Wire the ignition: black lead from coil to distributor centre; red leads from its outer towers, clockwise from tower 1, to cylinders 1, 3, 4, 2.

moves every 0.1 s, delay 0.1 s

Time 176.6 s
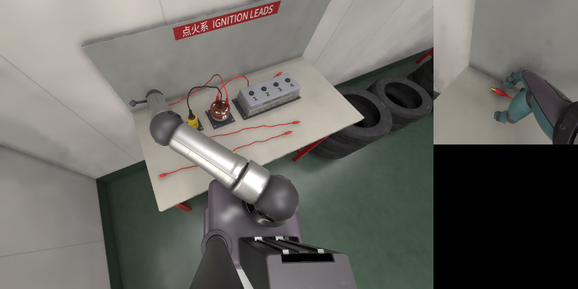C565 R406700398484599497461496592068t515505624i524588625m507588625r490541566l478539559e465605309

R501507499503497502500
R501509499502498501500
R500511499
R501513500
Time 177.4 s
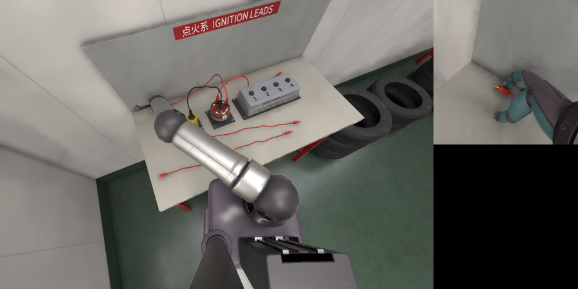C565 R406707398483598500457492590068t515505624i524588625m507588625r490541566l478539559e466609311

hold
hold
hold
R501501499499500500500t500507500i500495500m500495500
R501501499498500499500
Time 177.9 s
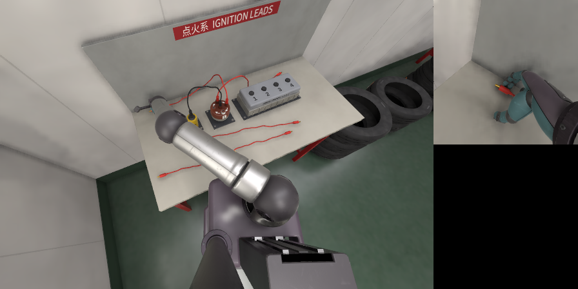C565 R405708398483598500458493590068t515505624i524588625m507588625r490541566l478539559e466610312

R501500499497500499500i500495500m500495500
R501500499496501498500t500505500i500495500m499500500
R501500499496501498500t500504500i500495500m500501500
R501499499496501498500t500504500i499500500
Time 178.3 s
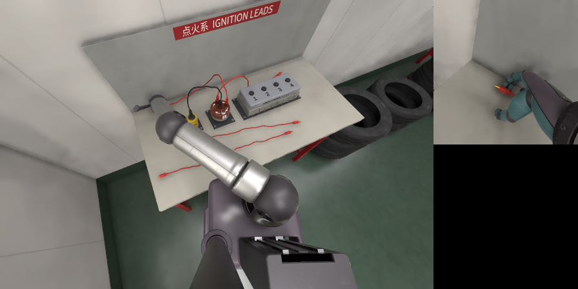C565 R406708398484599497458496591056t515512624i524582625m506584625r490541566l478539559e466611311

R501499499497502499500t500504500i500501500
Rt500504500
R501499499499503500500t500504500
Rt500504500
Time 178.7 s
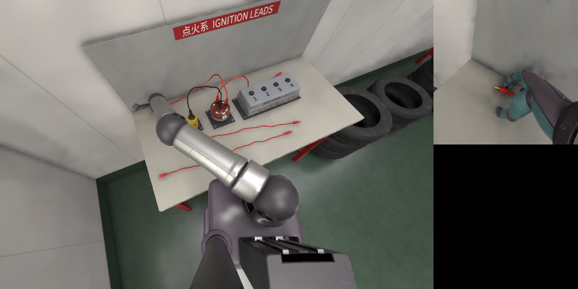C565 R405708398485599494459500591052t516516624i524582625m507585625r490541566l478539559e466613311

R501499499500503500500
R502499499500503500500t499503500
R502499499500503500500t499503500
R502500499500503500500t499500500i500499500m499499500
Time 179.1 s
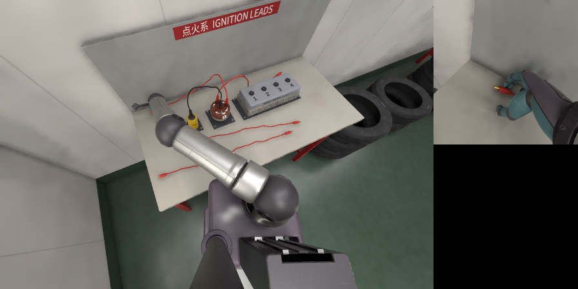C565 R405708398485599494462500592048t515520624i524582625m507585625r490541566l478539559e465613310

R501500499500503500500t501505499i499495500m499496500r500500499l501500499
Rt501511498i499492500m499493500r500500497l501500497
R501500499500503500500t501515497i499491499m500491499
Rt501512497i500492499m500492499r500500497l501500497
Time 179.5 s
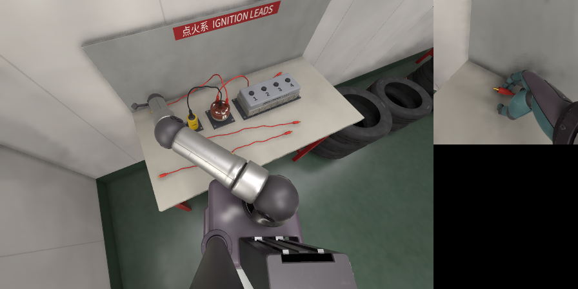C565 R405708399485599495465500594036t516528623i523576625m506581625r490540564l479539558e464614309

R502499498500502500500t501510498i500492499m500492499r500500497l501500498
Rt500507498i500494499m500493499l500500498
Rt500506499i500495499m500494499r500500497l500500498
R501498499t500505499i500496499m500495499l500500498
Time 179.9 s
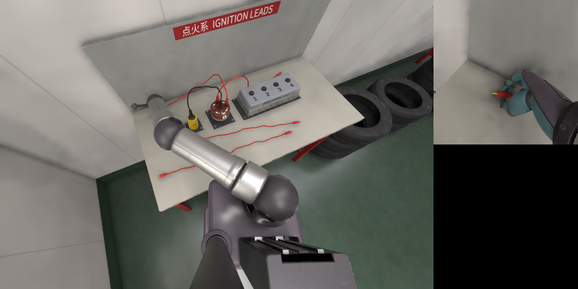C565 R406708398485599495466500594015t516540620i523567624m506572623r490540561l479540555e464615308

Rt500502500i500497500m500497500r500501497l500501498
Rt500503500m500497500l500501498
Rt500505499i500497500m500496500r500501498
R501499499t500506498i499496499r500501498l500501499
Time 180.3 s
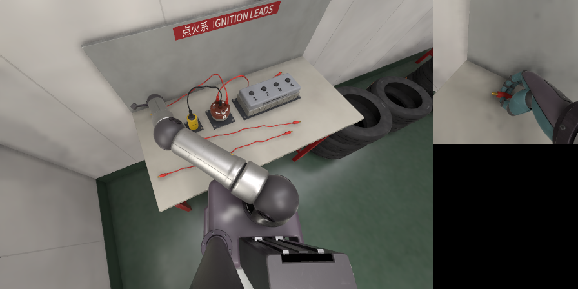C565 R405708398485599495467500594013t516540621i523566624m506570624r490541558l479540552e464615308

Rt501507497m500495499l500501499
R501499499t501508498i499495500r499501499
R501497499m500495499r499502499
R501493499t501508497i500495499m500494499
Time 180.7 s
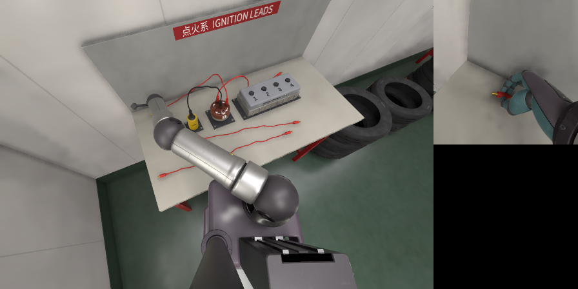C565 R405708398485599495467500594012t516540622i523565625m506569624r490542556l478541551e464615308

R501483499t501510496i500494498m500493498
R501473499
R502468499t500511496m500494498
R502469498
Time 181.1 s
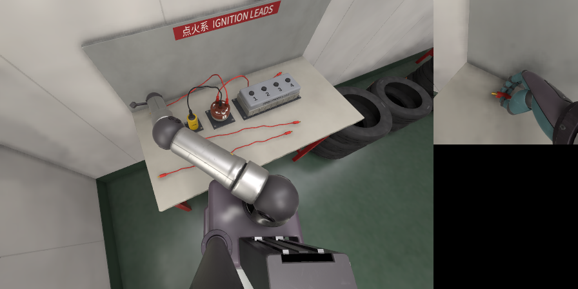C565 R405704398485599495467500594011t517540622i524564625m506568624r490543556l478542551e463610307

R502478498
hold
hold
R501497499
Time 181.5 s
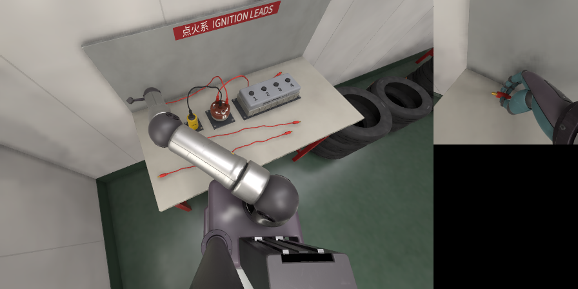C565 R406697398485599495467500594011t516540622i524564625m506568625r490543556l478542551e463606307

hold
hold
hold
hold
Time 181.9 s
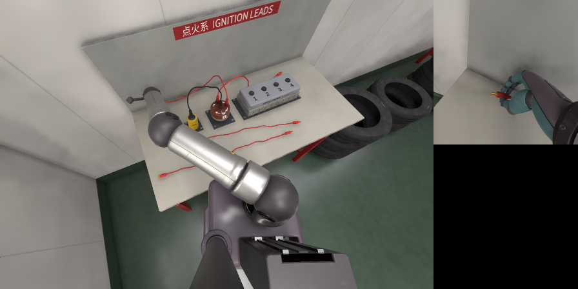C565 R405697398485599495467500594011t516540622i524564625m506568625r490543556l478542551e463606307

hold
R501506499
R501514499
R501524499
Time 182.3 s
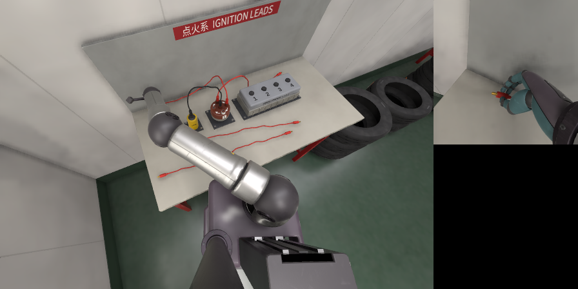C565 R405698398485599495467500594011t516540622i524564625m506568625r490543556l478542551e463607307

R501529499
R501525499
R501518499
hold
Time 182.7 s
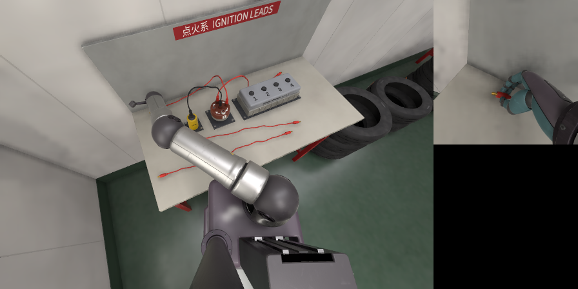C565 R405706398485599495466500594011t516540622i524564625m506568625r490543556l478542551e464613308

hold
hold
R502500499
hold
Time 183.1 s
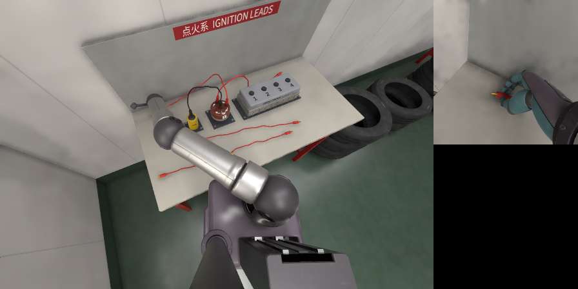C565 R405708398485599495467500594011t516540622i524564625m506568625r490543556l478542551e464614308

Rt501512496
hold
hold
hold
Rt500506497i499497499m500497499
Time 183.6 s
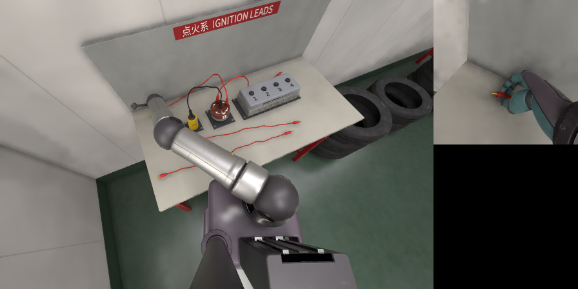C565 R405708398485599495467500594011t517541622i524564625m506568625r490543556l478542551e464614308

Rt499500500i500499500m500499500
Rt500498500i500502500m500502500
Rt500496500i500504500m500504500
Rt500496500i500505500m500505500
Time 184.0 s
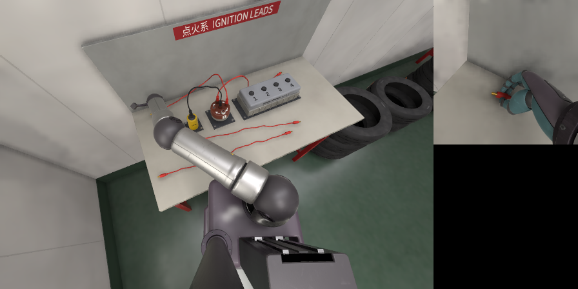C565 R405708398485599495467500594015t516538623i524566625m506571625r490543556l478542551e464614308

Rt500495500i500503500m500503500
Rt499491501i500501500m500499500r500499502l500499501
Rt499490501m500496500r500498506l501498505
R501498500500502499500t499492501r500498504l500499504
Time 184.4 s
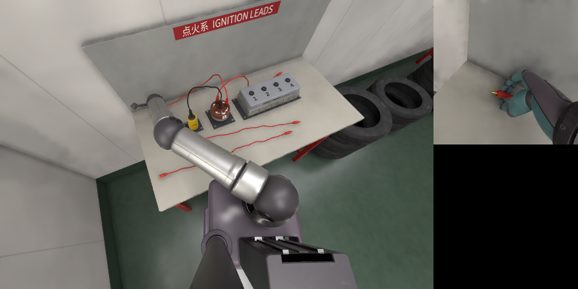C565 R405708398485599495467500594026t516529623i524569625m506572625r490542558l478540553e464614308

R500498501500505499500l500499503
R500498502500509500500r500500502l500500502
R500498502500511500500
R500498502500510500500r500500502l501500502
